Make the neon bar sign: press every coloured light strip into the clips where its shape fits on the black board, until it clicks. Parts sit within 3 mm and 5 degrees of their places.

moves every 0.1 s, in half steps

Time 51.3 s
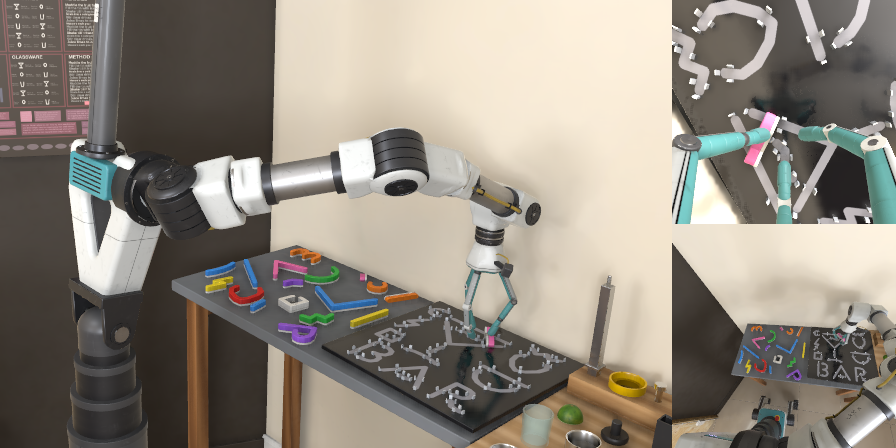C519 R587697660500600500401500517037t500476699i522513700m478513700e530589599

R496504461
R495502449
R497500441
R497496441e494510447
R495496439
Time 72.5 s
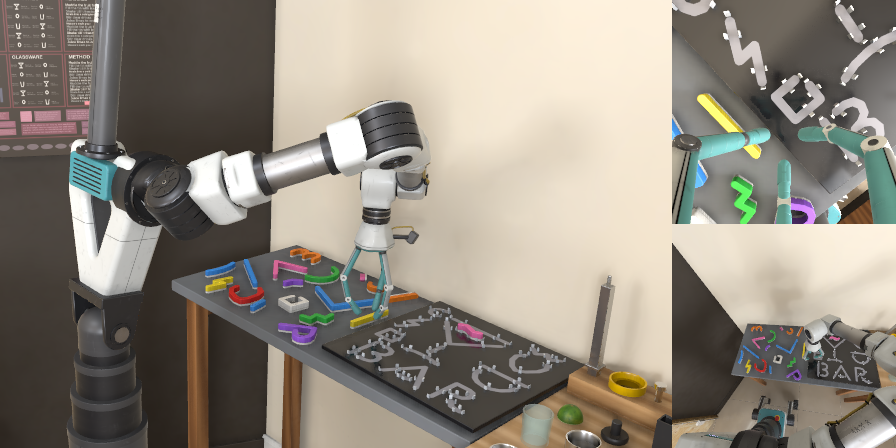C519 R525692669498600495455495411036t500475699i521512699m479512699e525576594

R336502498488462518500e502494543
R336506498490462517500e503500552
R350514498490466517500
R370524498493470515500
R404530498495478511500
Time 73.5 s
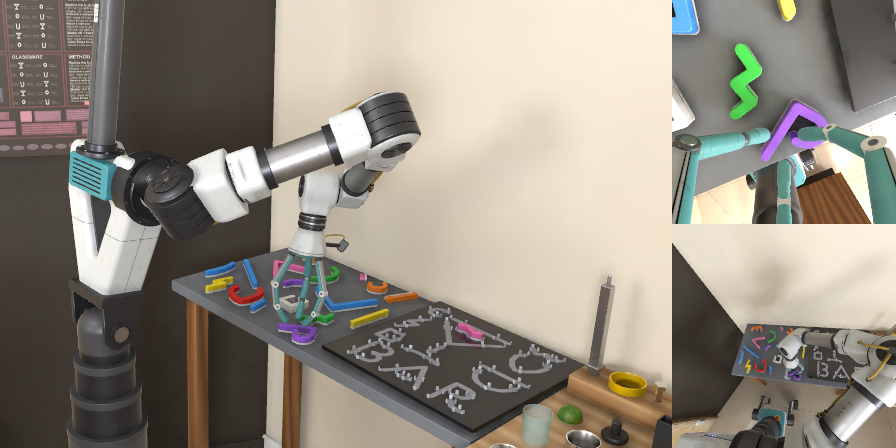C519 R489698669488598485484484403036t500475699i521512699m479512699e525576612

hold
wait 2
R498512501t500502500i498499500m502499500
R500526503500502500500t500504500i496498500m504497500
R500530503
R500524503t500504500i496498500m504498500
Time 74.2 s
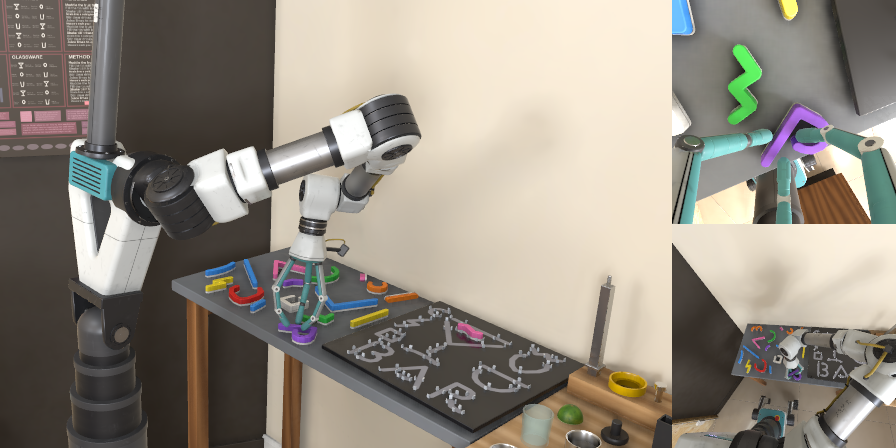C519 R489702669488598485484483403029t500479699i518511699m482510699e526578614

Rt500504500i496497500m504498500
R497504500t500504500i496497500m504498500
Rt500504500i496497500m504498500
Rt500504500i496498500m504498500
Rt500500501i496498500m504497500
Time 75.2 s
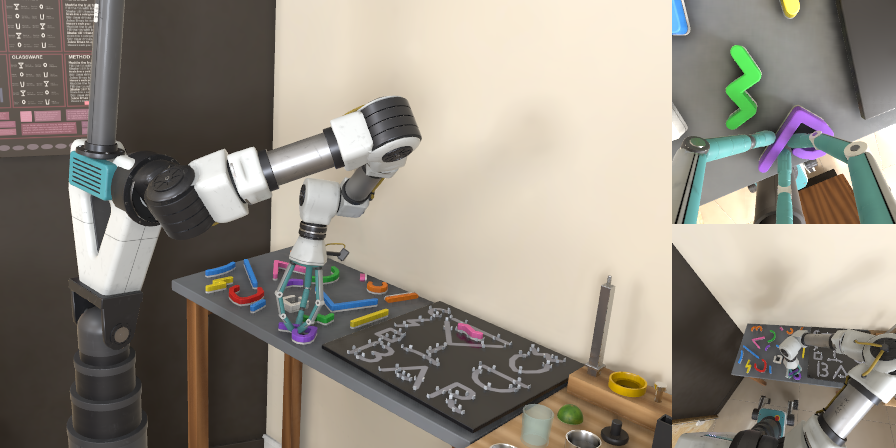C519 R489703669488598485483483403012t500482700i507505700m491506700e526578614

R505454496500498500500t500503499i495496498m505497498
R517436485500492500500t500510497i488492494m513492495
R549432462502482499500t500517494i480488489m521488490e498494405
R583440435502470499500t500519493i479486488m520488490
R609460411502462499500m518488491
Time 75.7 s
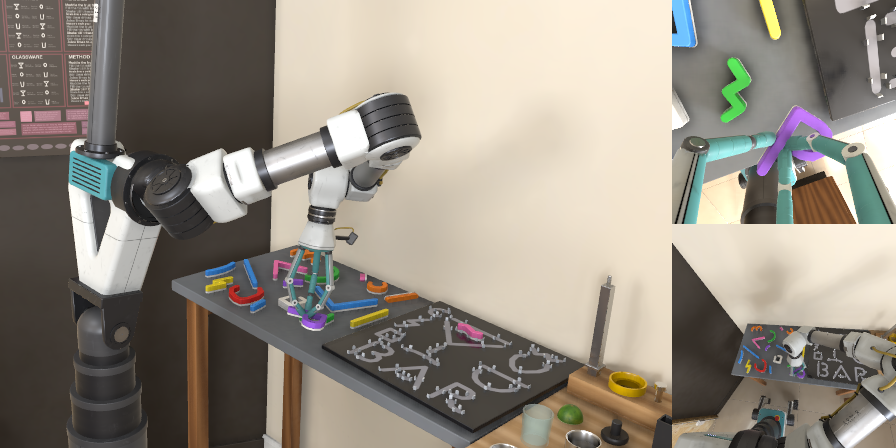C519 R496692664489598485492484402005t500484699i504504699m496504698e525576600

R621478398502456499500
R625492392500454497500
R626496391499454498500
R623498391499452498500e476566374
R625498390498452497500e473576384
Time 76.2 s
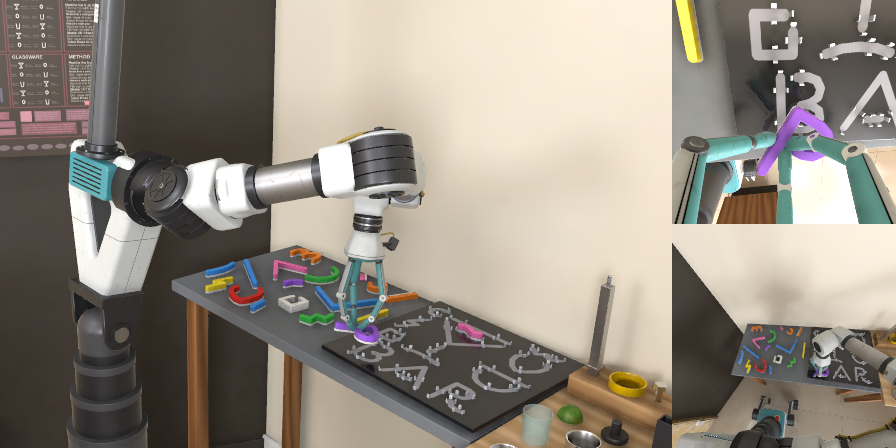C519 R523690642494599484523486404005t500484698i504504699m496504698e522585570

R625498390498452497500i481485489
R626498391496454498500
R625500392496454498500
R621502395496454498500
R608510404496458498500
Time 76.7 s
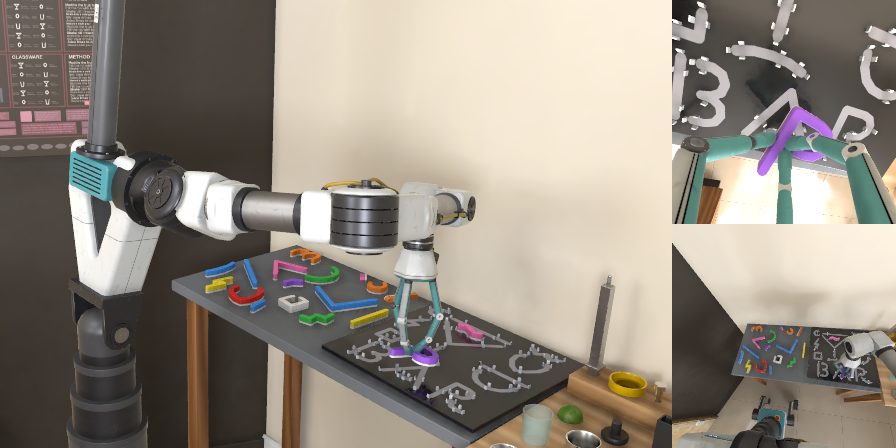C519 R550690619500599483553486417005t500484698i504504699m496504698e515601551

R590516420496464498500
R562518445496476498500
R535516467496486498500
hold
R504502495i482484490m517487491
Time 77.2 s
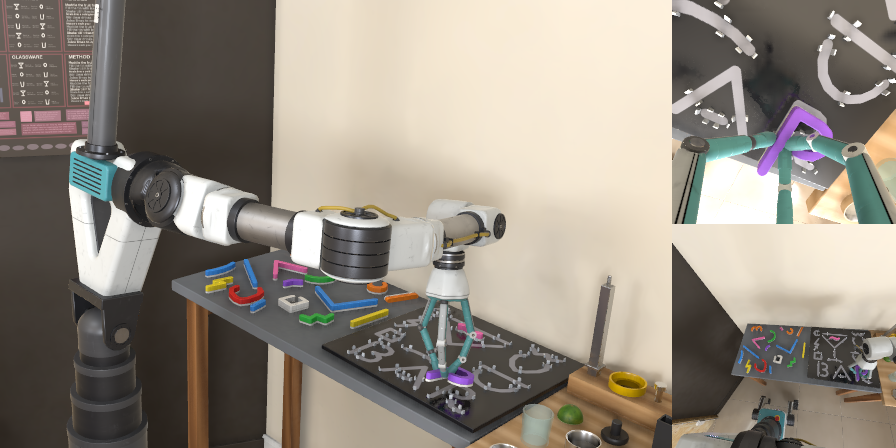C519 R563694607503598482567484427005t500484698i504504699m496504698e512608546

hold
hold
hold
R498496497508498494500
R498496494516496491500e462624458
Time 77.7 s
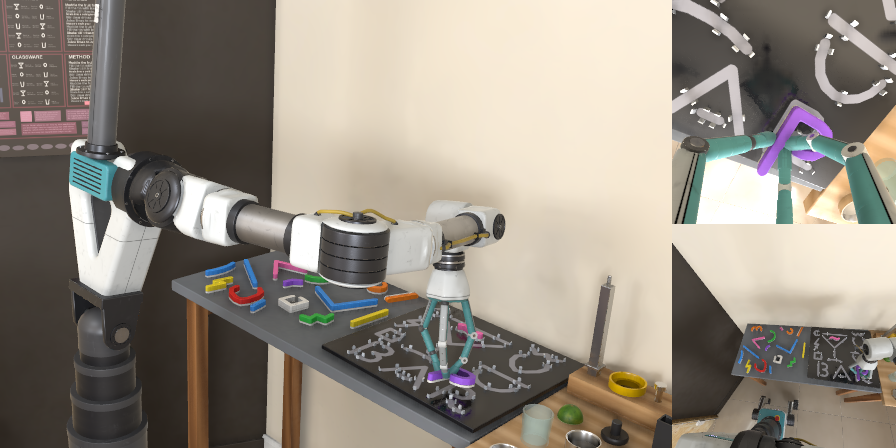C519 R563694607505598483567484428005t500484699i504503699m496503698e512610545

R499498491523494488500e446660453
R499502488523494488500
R499510491516496491500
R498516494
R497518500
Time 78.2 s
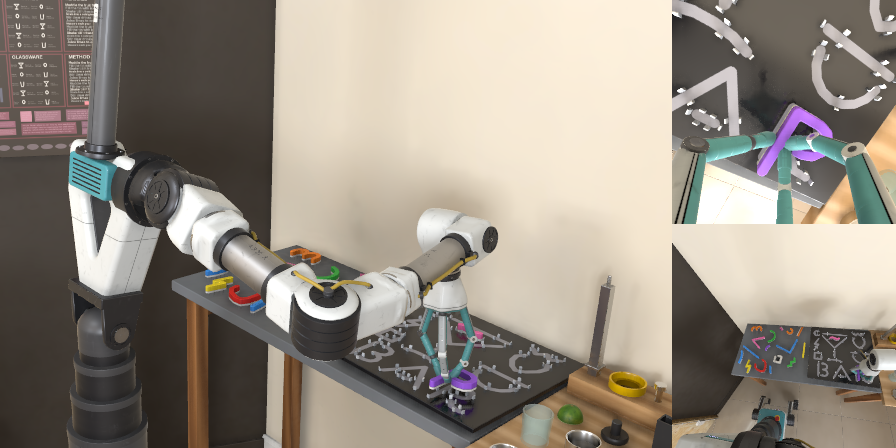C519 R564696606512599496569489428005t500484699i504503699m496503698e502635538

R498518501
R497516500
R497514500i483483490m516486492
R497510500
R497506500
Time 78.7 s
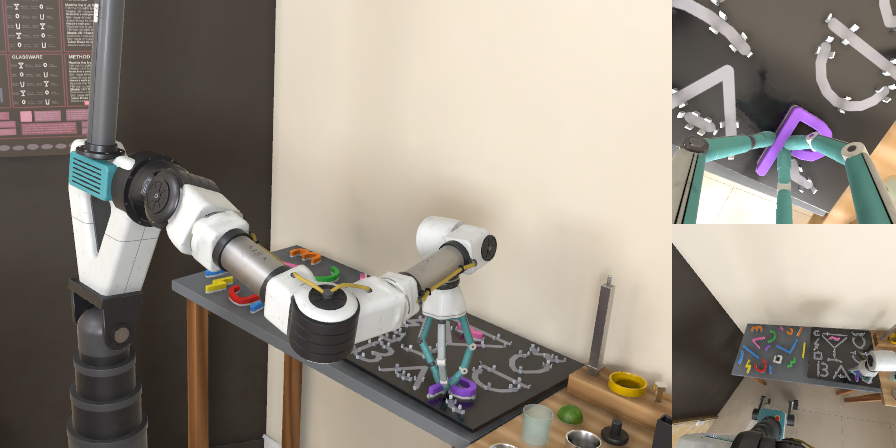C519 R564700606512599496569489428005t500483699i504503699m496503698e502636538

hold
hold
Rt500510497i491492495m508494496
R497498500t500499500i500500501m500500501
R497496500i501500500m499500500
Rt500499500i502501500m499501500
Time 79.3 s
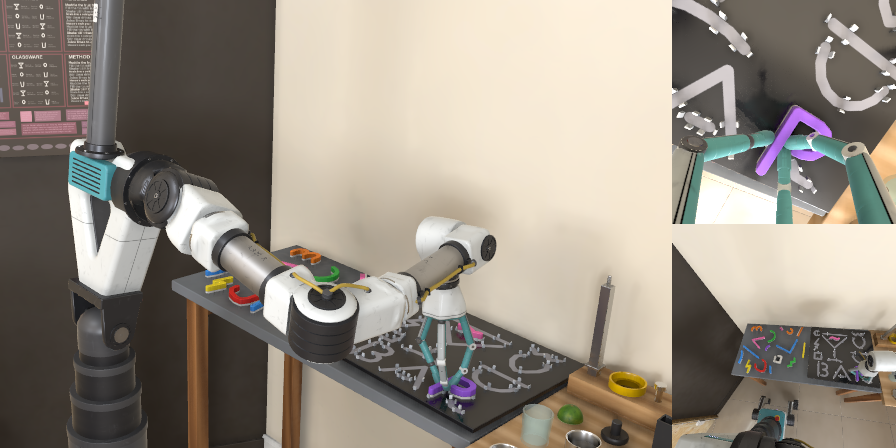C519 R564700606512599496569489428008t500481699i505504699m495504699e502636538

R497492502t500499500m498501500
R497484502t500498500i502501500m497501500
R497474502t500491500i513507500m488506500
R498468501502502499500t500486501i522512500m482510501
R500472503503512500500t500483500i528516499m480511501
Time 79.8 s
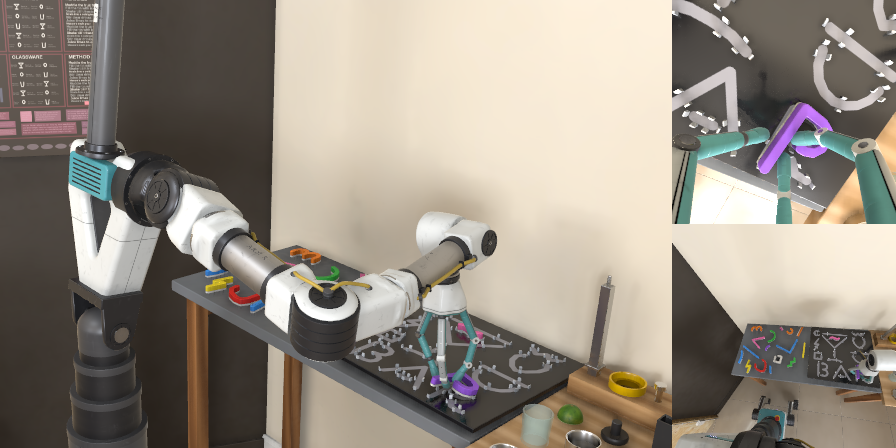C519 R564697607512599496568489428032t500472699i517510699m484510699e502636538

R504482505505524504500t500489500i520511499
R507490510509540509500t500496500i505503500m493504500
R511494515511554512500t500501500i497498501
R513494515511562512500t500503500i495497501
R513496515511564512500t500503500
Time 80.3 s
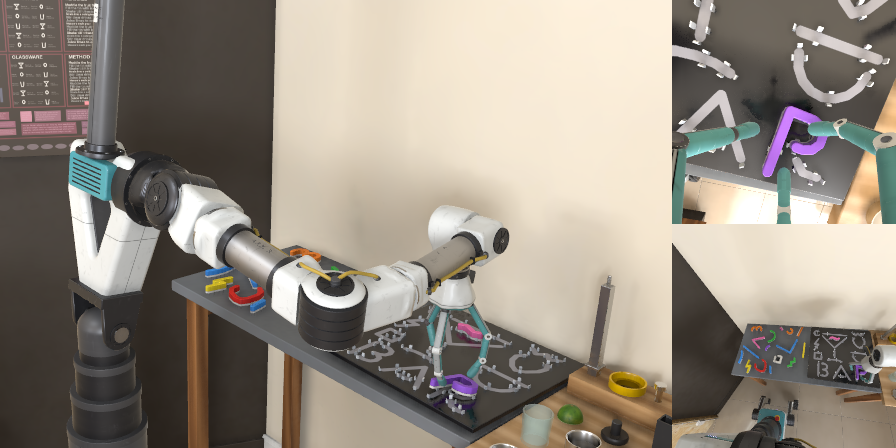C519 R565695609505600499546497411060t500463699i532518699m470517699e505631540

R511498512508556511500
R507500510506544508500
R504500505504526505500
R500498503
hold
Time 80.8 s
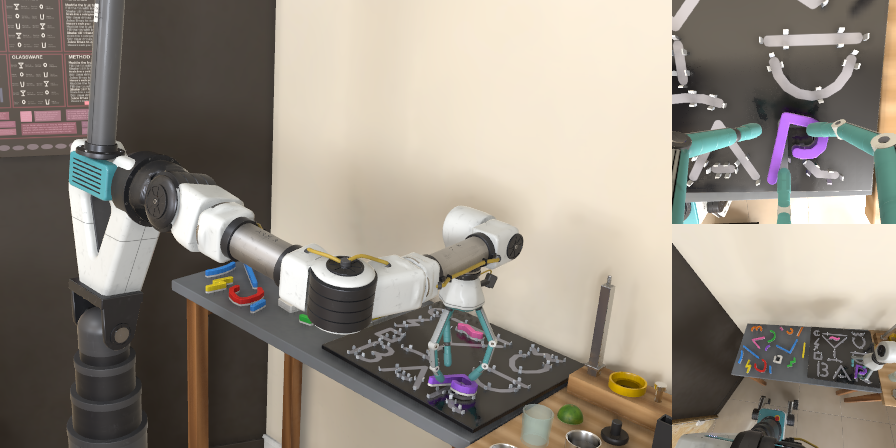C519 R567695611500600502518502402057t500465699i531518699m470517699e508626542

R497498500
R497504500
R497510500
R497520500
R497526500
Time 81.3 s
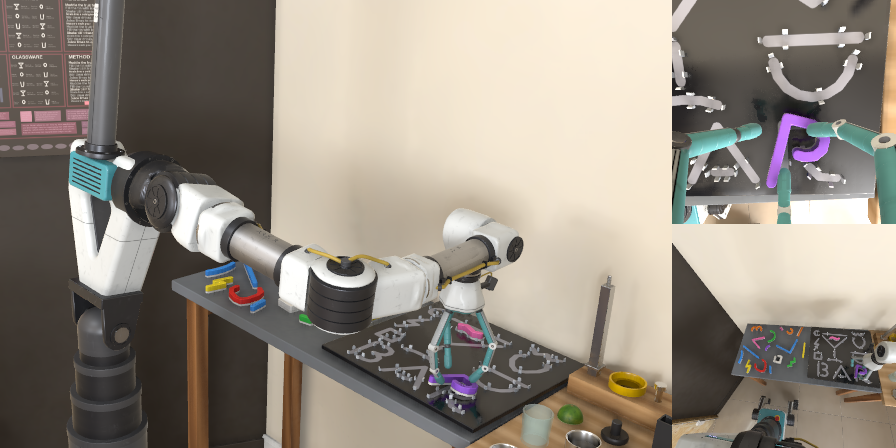C519 R567697611500600503518503402057t500465699i530518699m470518699e508626542

R494532499
R494538499
R493536497i502499503
Ri503498505
hold
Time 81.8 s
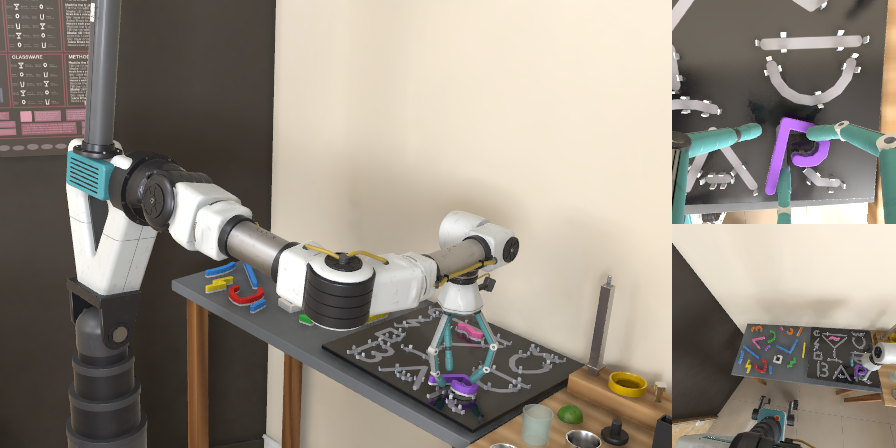C519 R568698611504600502518501402056t500465699i528519695m470518699e508625542

R492532496i504498507
Ri505498507
Ri506498508
R490532497i507498508
R490528497i508498508
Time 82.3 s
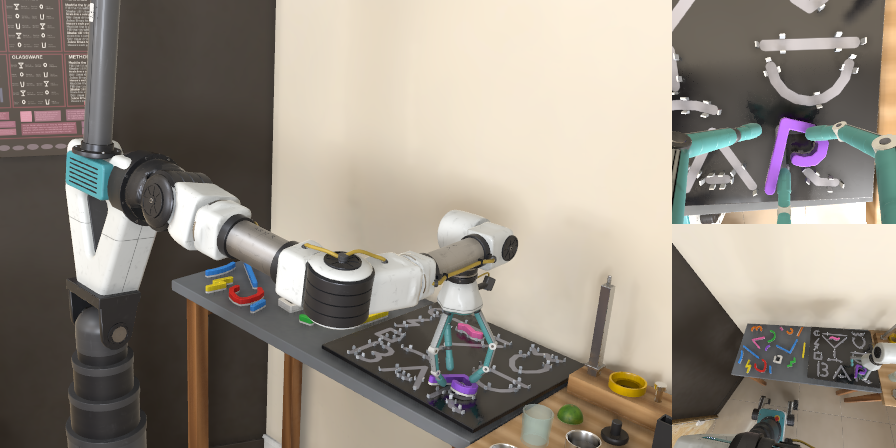C519 R568697611505600502518501402056t500465699i527518697m470518699e508625542

R489524495i509497507
R492518496
R492512496i510497505
R492504496
R490496497i510498504
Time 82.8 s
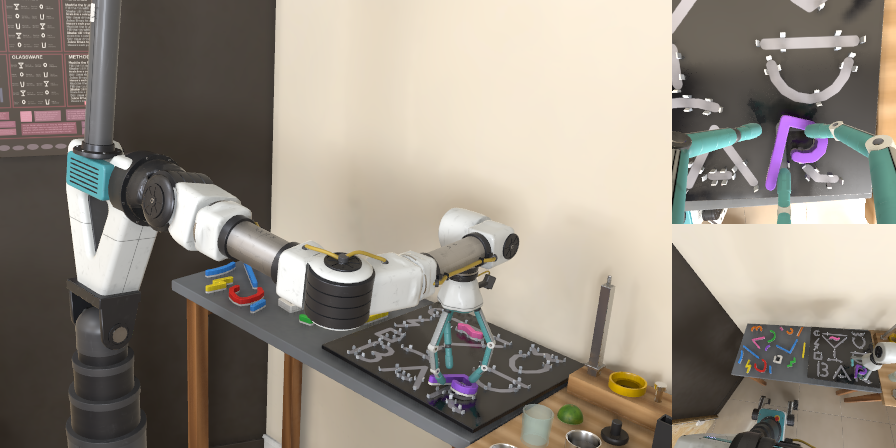C519 R568696611503600502518501402056t500465699i529517701m470518699e508626542

R489488495i510498503
R489484495i509499501
R492482496i504501499
R493482497i497502497
Ri493502496
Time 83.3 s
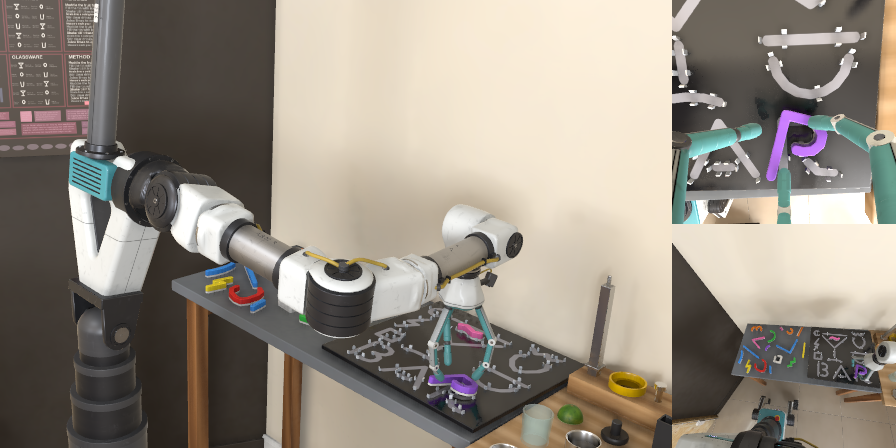C519 R567694610500600503518503402061t500465699i537516702m470518699e507627542

Ri493501497
hold
hold
R496490498500504500500t500505500i495498500m505497500
R499484496498508501500t500510500m509495500
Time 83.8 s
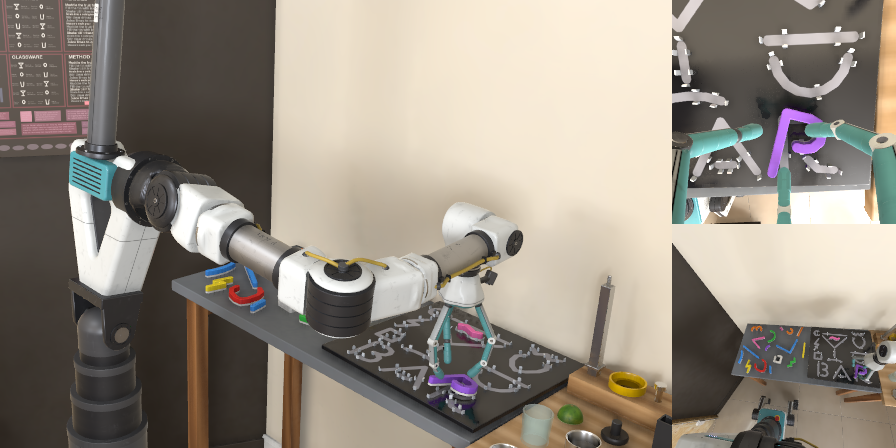C519 R567693610500600503517503402052t500468699i528516700m472516699e507627542

R503484488495524506500t500505500i495498500m504497500
R509488479490538510500t500505500i496497500m504497500
R515494469484552512500i496497500e526376523
R517498465481558511500t500508498i491495497m510494497e527362534
R517502468483554510500t500501500i498499500m501500500e524382540
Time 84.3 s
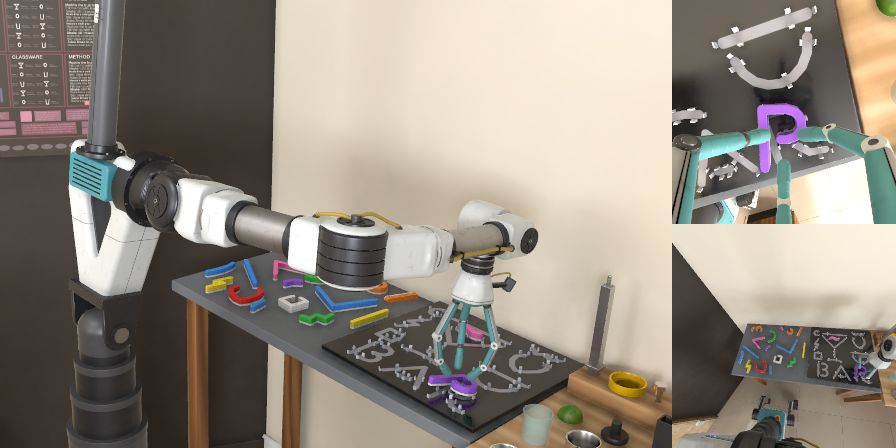C519 R569692605492600495487494401030t500478698i519511698m482510698e511610545

R513508473486546508500e521422539
R507510483491532504500e517460530
R503510488494520502500e512482521
hold
hold
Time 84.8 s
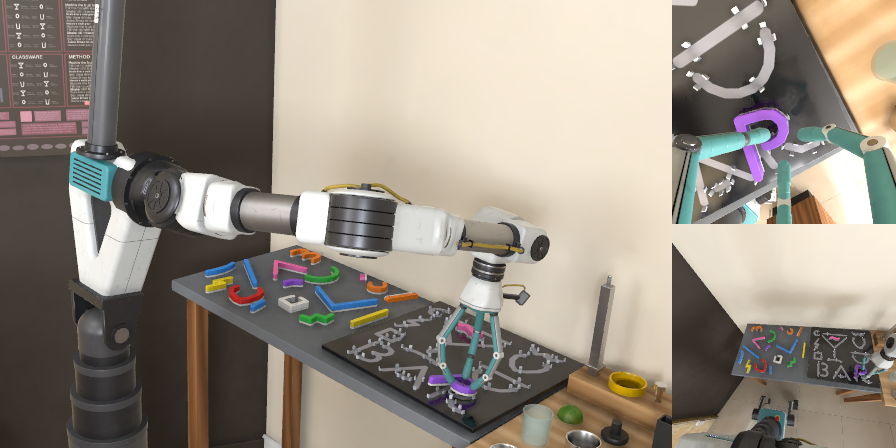C519 R571694601488599491469487406036t500476699i521512699m479512699e514600550

hold
R496498501
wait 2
R496510498504500502500t500505500i496498500m504498500
R495524496508502504500
R495528496t500505500i496498500m504498500
R495520496506502501500t500505500i496498500m504497500
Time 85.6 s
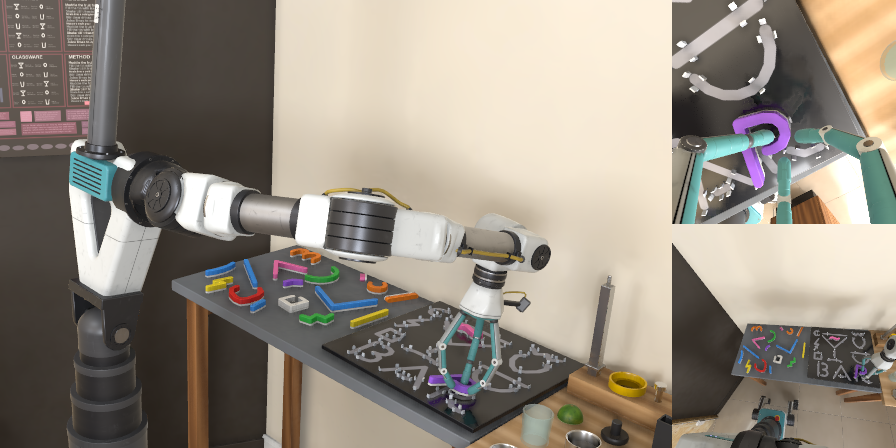C519 R571697601486599494468490406027t500481699i517510699m482510699e514602550

R494508499i496498500m504497500
R494502499t500505500i496498500m504498500
Rt500505500i496497500m504498500
Ri496497500m504498500
Rt500499500i500499500m504498500
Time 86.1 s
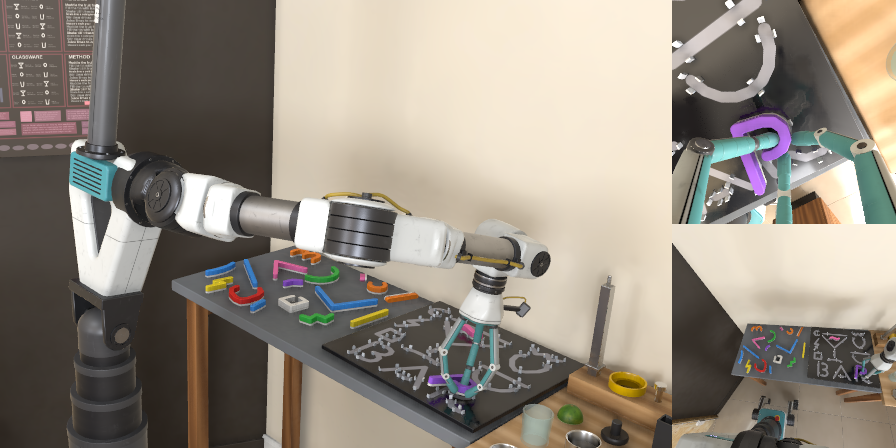C519 R570699601486599495468491406015t500487700i513508700m488507699e514603549

Rt500501500i499499500m500499500
Rt500508497i491494496m508495496
Rt500516494i482489492m515491493
R496488498t500519492i477486489m521487490
R496478498500498500500t500518493i481487491m519487491
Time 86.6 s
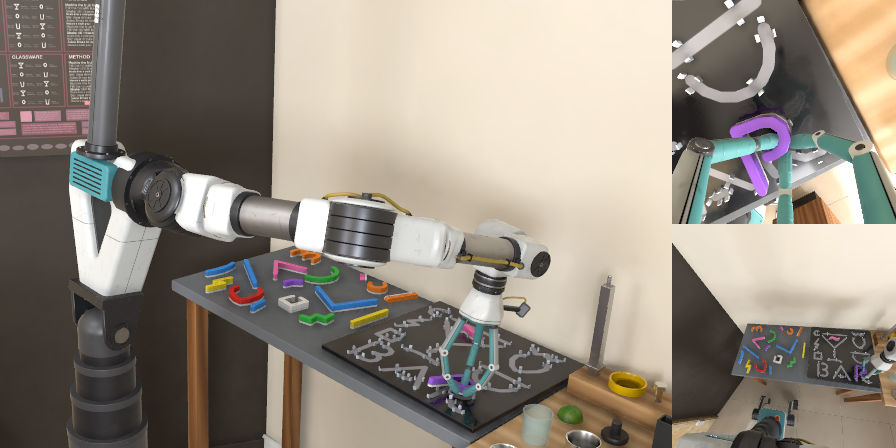C519 R570699601486599495468491406009t500489699i507507698m492507698e514603549

R496464498502494496500i484486492m518486491
R493456497504486495500t500517494i486485493
R493464497506474488500m517486492e475600462
R492476496508466484500e467648462
R494494495508466484500e467650472
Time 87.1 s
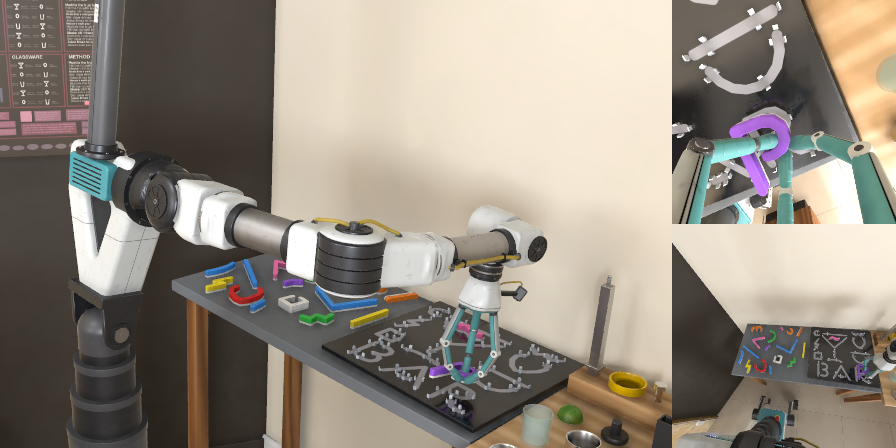C519 R571692602492600497480496402008t500488699i507507698m492506698e510617543

R495504489507470485500i486485493m516485492e470608482
R494508492503478488500e476564488
R495506496e485534493
R496504498500494497500i487484493m515485492
hold
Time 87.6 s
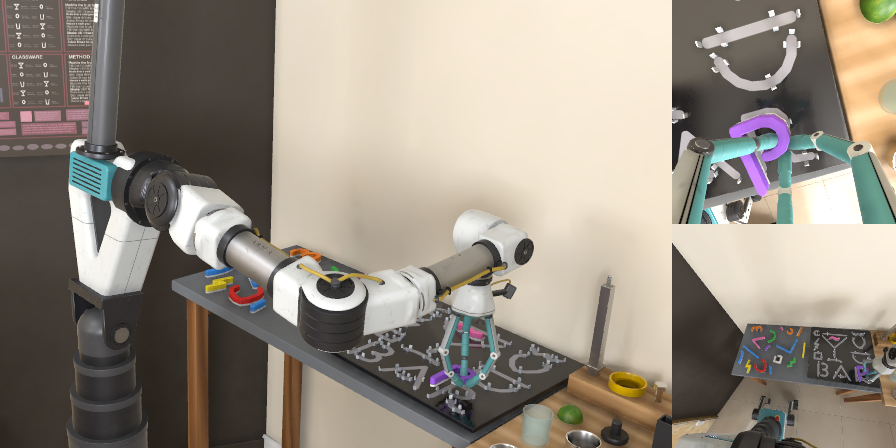C519 R571694600500600500494500400008t500488699i507506698m492506698e505633540

hold
hold
R497498500506512498500i488484493m514484492
R498500497510522497500
R495510496509522499500
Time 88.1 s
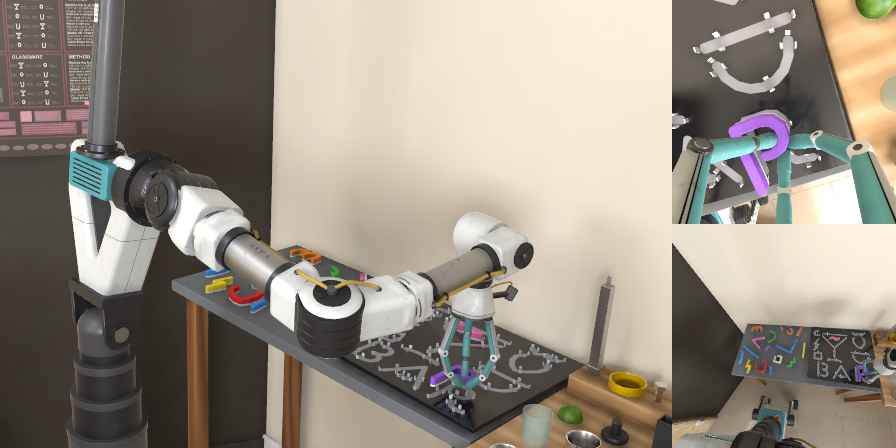C519 R571695600501600503487503401008t500487699i507505698m492505698e504635540

R495516496
R497520500
R497520500
R497516500t500520492i489484493m513485492
R497514500502500499500
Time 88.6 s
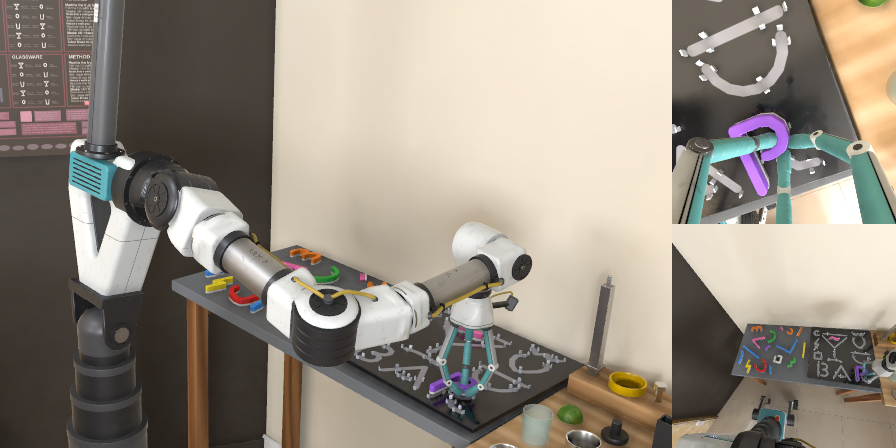C519 R571699600501600504484504401008t500487699i508505698m492505698e503638540

R497510500
R496506501i490485494m512485493
hold
hold
hold
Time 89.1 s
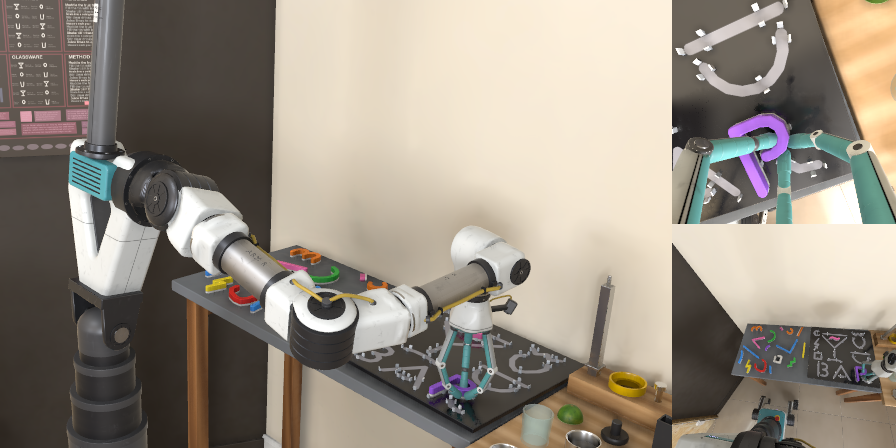C519 R571701600501600505484505401008t500487699i508505698m492505698e502640540

R498496501500500500500t500515495i492490496m509489495
Rt500505499i498496499m503496499
R498494501t500499500i501500500m499500500
R497494500t500499500i501500500m499500500
R497488500t500498500i502500500m499500500
R497484500t500498500i502500500m498500500
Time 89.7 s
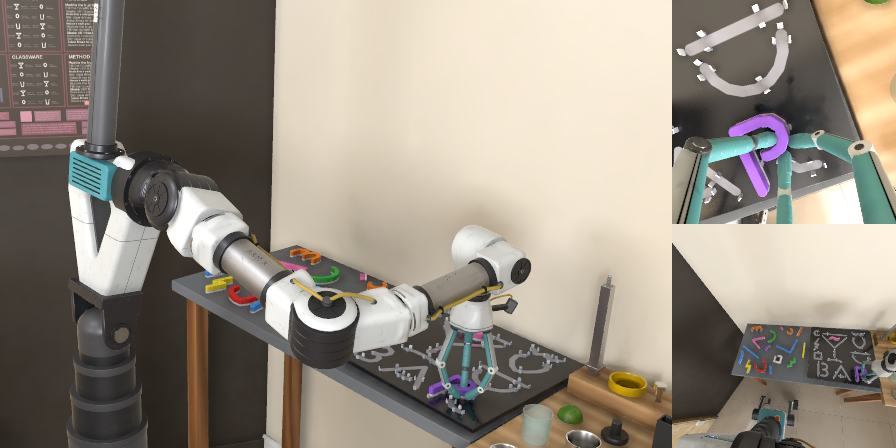C519 R571700600501600505484505401013t500485699i509506699m490506699e502639540

R497474500t500494500i507503500m494503500
R496470501500502500500t500489500i512506500m487507500
R495472506503512498500t500491500m489506501
R491480511505526496500i507504501
R485490521509546496500
